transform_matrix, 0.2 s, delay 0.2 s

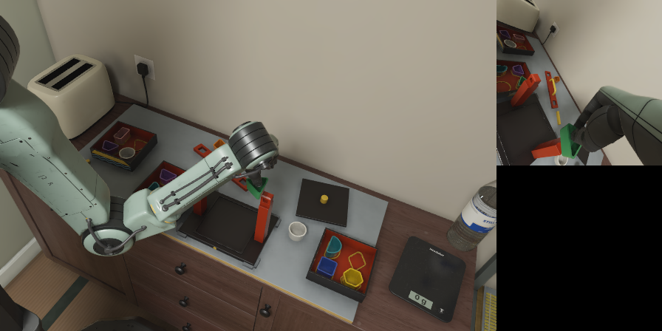R 438 -296 1079, 9 -17 -98, 93 38 2, 0, tips 19 46 148, 22 63 150, 8 54 75, -13 51 67. Base. Camera -177 -501 1798, 64 25 -72, 42 -90 7
matrix: -0.367 0.926 0.091 0.438 0.909 0.378 -0.175 -0.296 -0.196 0.018 -0.980 1.079; gripper: 0.000; thumb: 0.019 0.046 0.148; index: 0.022 0.063 0.150; middle: 0.008 0.054 0.075; ring: -0.013 0.051 0.067
base: 0.000 0.000 0.000

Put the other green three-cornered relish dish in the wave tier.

matrix: -0.631 0.763 0.142 0.473 0.752 0.646 -0.129 -0.205 -0.190 0.025 -0.981 1.078; thumb: 0.021 0.057 0.144; index: 0.024 0.051 0.146; middle: 0.008 0.053 0.076; ring: -0.013 0.051 0.068
